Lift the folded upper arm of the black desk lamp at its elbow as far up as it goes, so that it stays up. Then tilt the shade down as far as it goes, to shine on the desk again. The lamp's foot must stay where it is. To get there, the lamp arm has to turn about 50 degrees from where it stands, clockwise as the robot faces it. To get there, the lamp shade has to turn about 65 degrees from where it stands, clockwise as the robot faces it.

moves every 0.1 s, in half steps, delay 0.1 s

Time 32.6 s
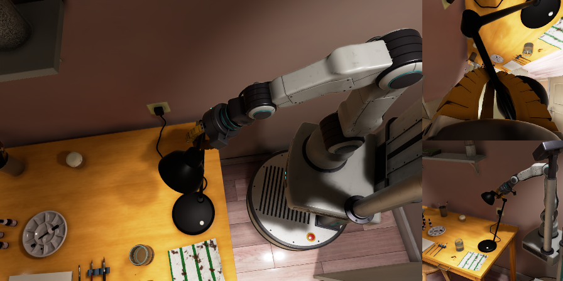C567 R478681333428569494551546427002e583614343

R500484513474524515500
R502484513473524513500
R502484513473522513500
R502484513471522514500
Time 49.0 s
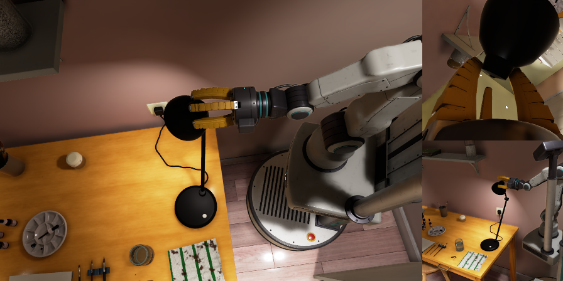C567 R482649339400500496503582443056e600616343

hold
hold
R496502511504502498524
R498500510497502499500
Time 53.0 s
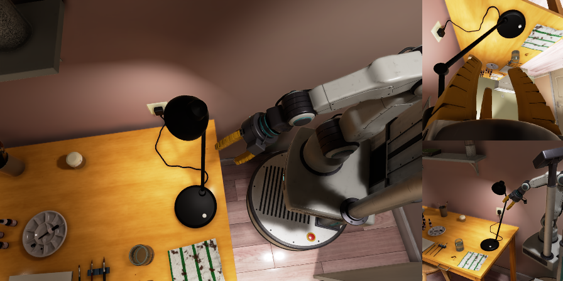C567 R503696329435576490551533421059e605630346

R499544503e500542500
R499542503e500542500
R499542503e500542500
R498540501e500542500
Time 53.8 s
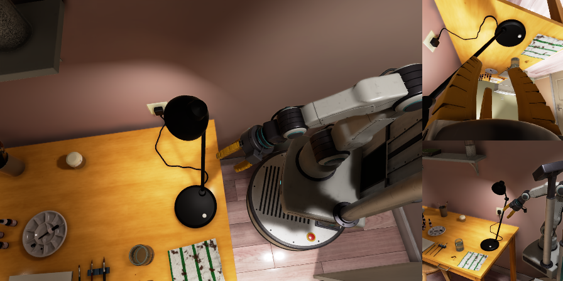C567 R503715329435575490551533421059e605648346

R498542501e500542500
R498542501e500542500
R499540503e500542500
R499540503e502542499
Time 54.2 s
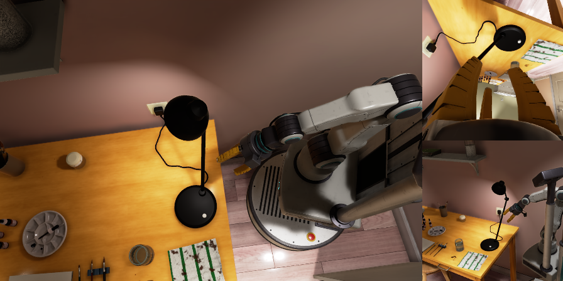C567 R503724329435576490551533421059e605657346

R499540503e500542500
R498544501e500542500
R498544501e500542500
R499544503e500542500
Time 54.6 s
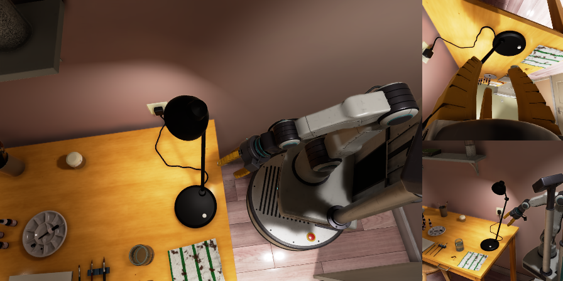C567 R503733329435575490551533421059e605667346

R499540503e500542500
R499540503e502542499
R498540501e500542500
R498542501e500542500
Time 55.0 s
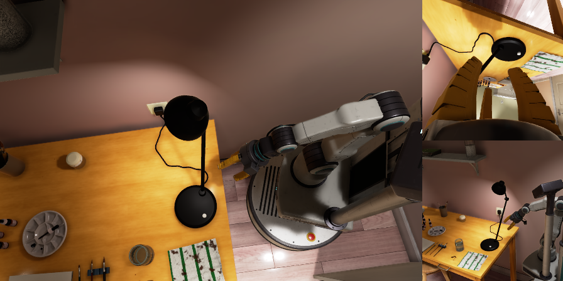C567 R503742329435575490551533421059e605676346

R499542503e500542500
R499542503e500542500
R499542503e500542500
R498538501e502542499
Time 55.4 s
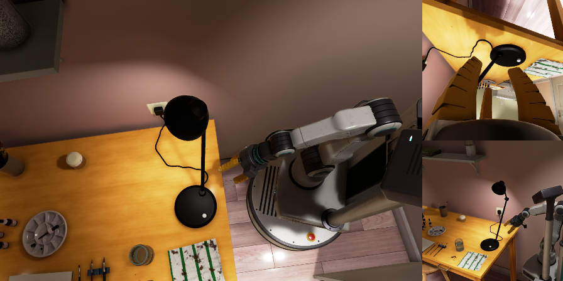C567 R503751329435575490551533421059e605685346

R498530501e503542501
R498522501e504534500
R499514503e503520501
hold
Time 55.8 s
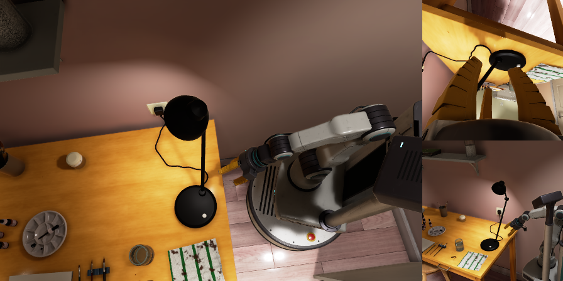C567 R503756329435575490551533421059e606692346

hold
hold
hold
R483508497497502504500
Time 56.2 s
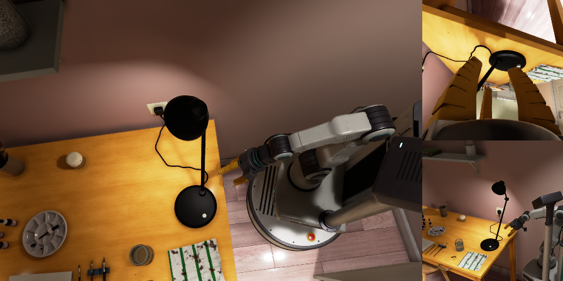C567 R503756329435575490551533421059e606692346

R464514491495502507500
R451520487494504510500
R445520487491504513500
R442522486492504515500
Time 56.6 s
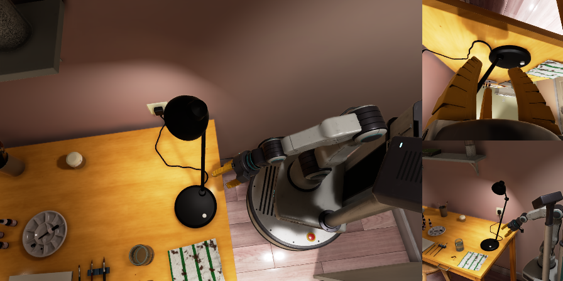C567 R494760327430570488547533418059e596690345

R442524486491504513500
R443526488493504513500
R445526492493504513500
R448528495495502512500
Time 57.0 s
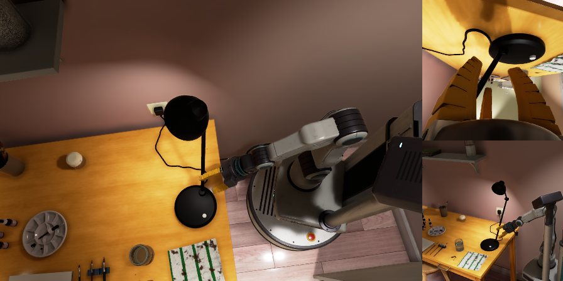C567 R481765324423562486541532415059e582690342

R453528496496502511460
R466522499497502508460
R478516500498502505460
R487508502
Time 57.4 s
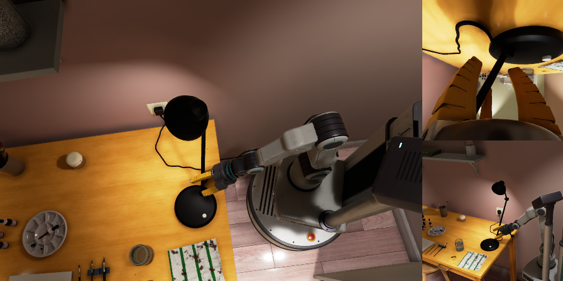C567 R473770323419558486538533414058e571691340

hold
R501500502500500500460
R501500502500500500460
R501500502500500500463
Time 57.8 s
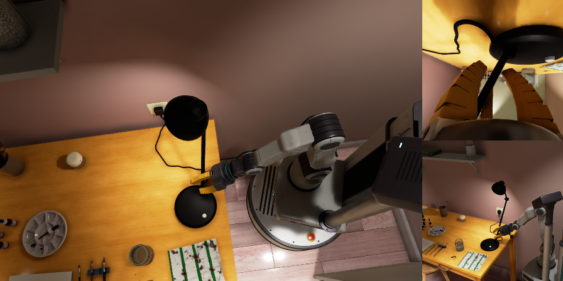C567 R473770323419557486538533414029e571691340

hold
hold
hold
hold
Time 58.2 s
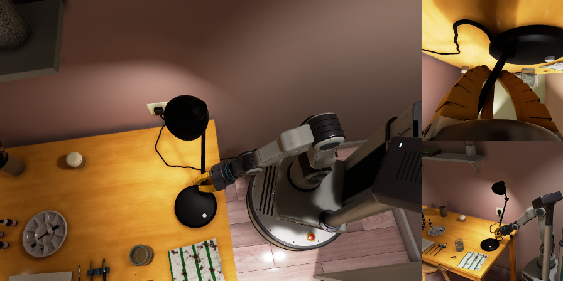C567 R473770323419557486538533413011e571691340

hold
hold
hold
R499498498
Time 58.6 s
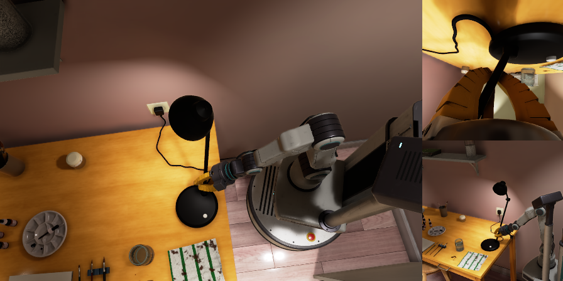C567 R473770323419557486538533414001e571691340

R496498491500498500500
R495498485500496500500
R495500485500496500500
R495500485500496500500
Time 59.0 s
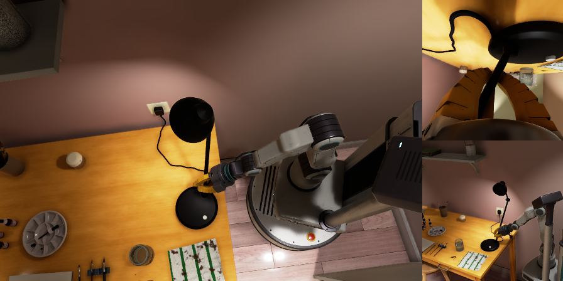C567 R472770321419557484540533414001e570691340

R496500491
hold
hold
R496500497
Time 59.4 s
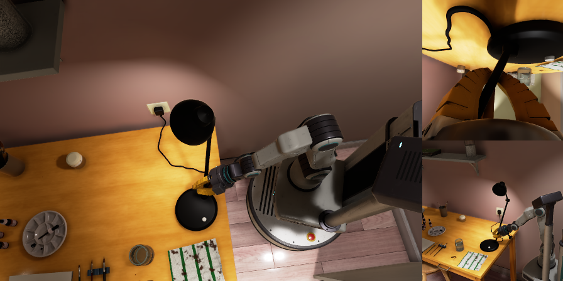C567 R472770319420557483541533415001e569691339

R492500493500498500500
R488500490
R488500490500498500500
R487500488
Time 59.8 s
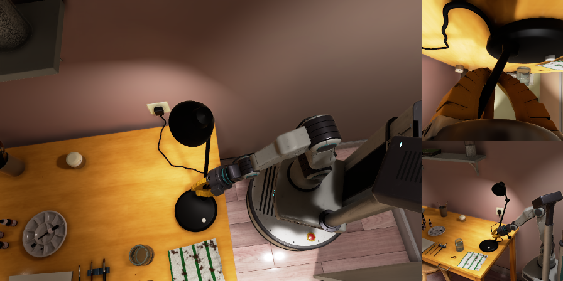C567 R470770317420557482542533415001e567692339

R487500488500498500500
R488500490
R492500493
hold
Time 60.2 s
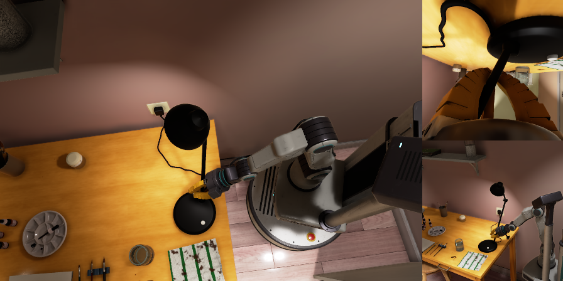C567 R468770315420556481543533416001e565692338

hold
R500500500501500497500
hold
hold
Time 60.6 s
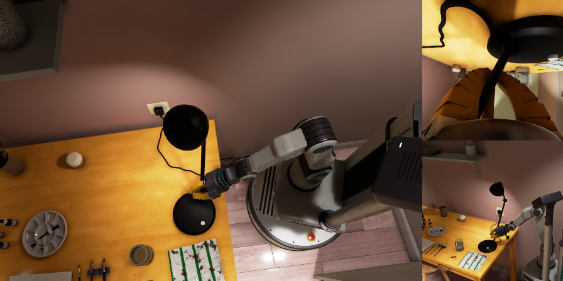C567 R468770315420557481543533416001e565692338

R500500500500500500540
R501500502500500500540
R506500504499500498540
R510500506499500498540
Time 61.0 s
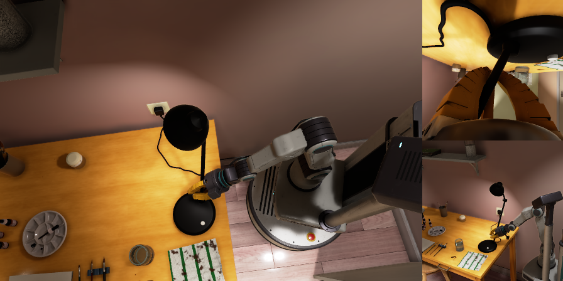C567 R468770315420557481543533416013e566692338

R512500510500500500540
R512500510500500500540
hold
R502500504
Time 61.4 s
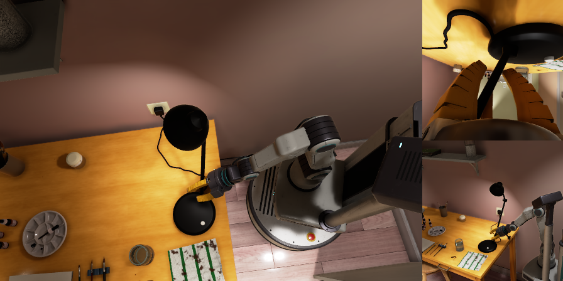C567 R470770316420557481543533416047e568691339

hold
hold
R516490501
R535480498501498497500
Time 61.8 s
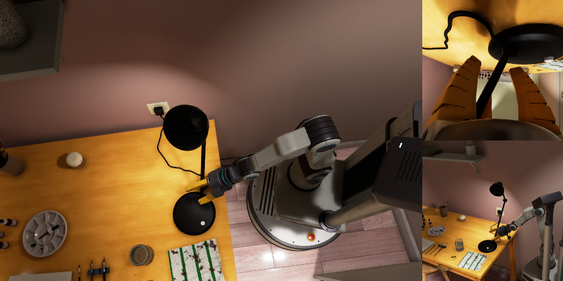C567 R472770316420557481543533416063e569691339

R550468502501498493500
R556460505502498490500
R559454511503498487500
R557452512504498482500
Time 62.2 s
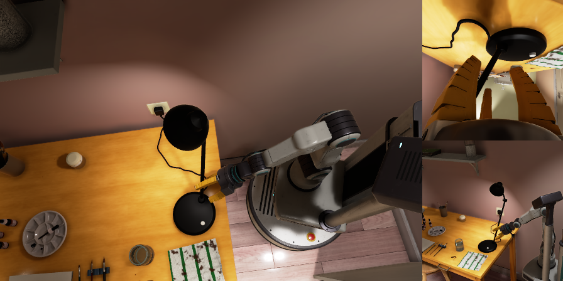C567 R483761317424562481546531417063e585689343

R554454513504500480500
R549458513504500482500
R539464512504500485500
R529474508503500487500
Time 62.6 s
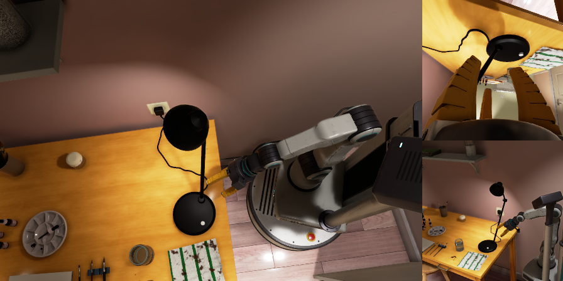C567 R494752319433572483550528418063e597690346

R514486506
R504496503501500497500
hold
hold
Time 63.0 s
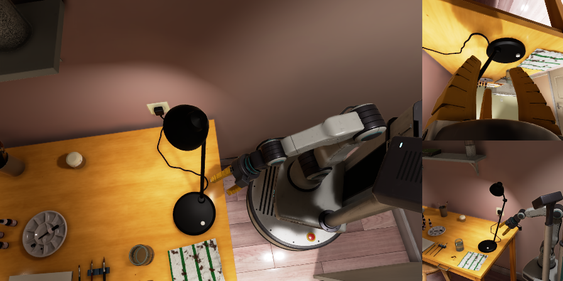C567 R496750320435574483551527418063e599691346

hold
hold
hold
R498500501
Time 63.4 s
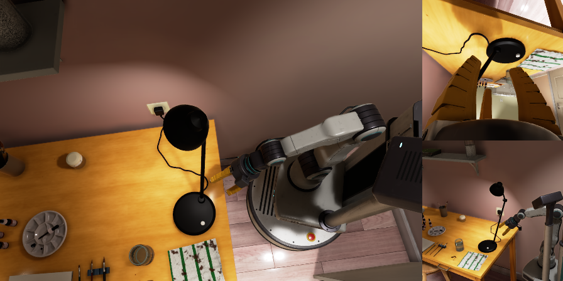C567 R496750320435574483551527418063e598691346

hold
hold
hold
hold
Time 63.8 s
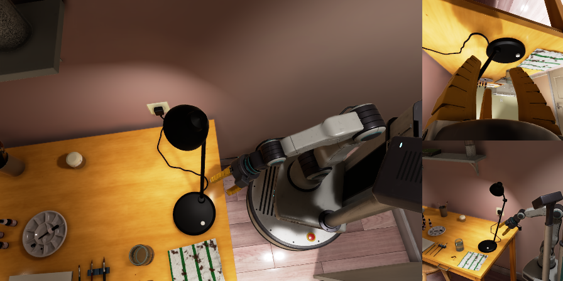C567 R496750320435574483551527418063e598691346

hold
hold
hold
hold
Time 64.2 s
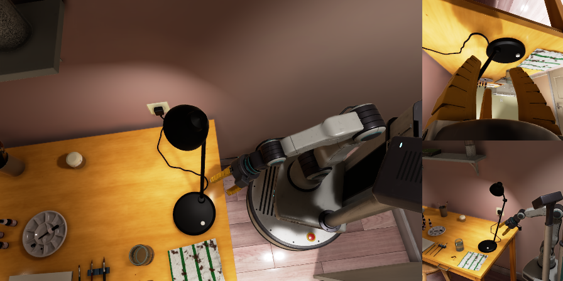C567 R496750320435574483551527418063e598691346

hold
hold
hold
hold
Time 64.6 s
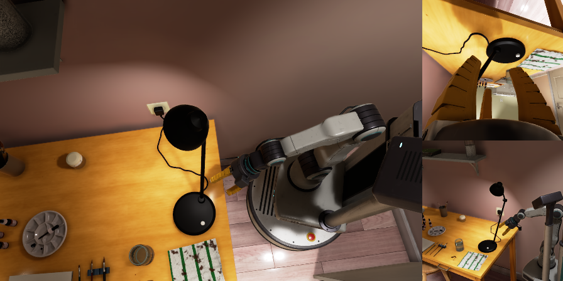C567 R496750320435574483551527418063e598691346

hold
hold
hold
hold
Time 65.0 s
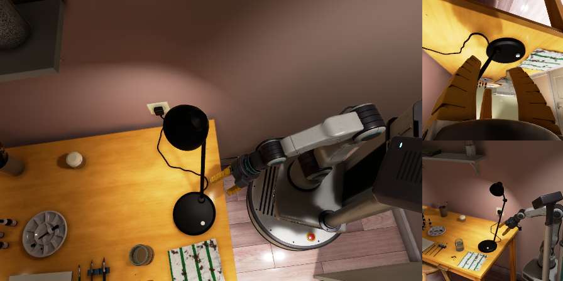C567 R496750320435574483551527418063e598691346

done
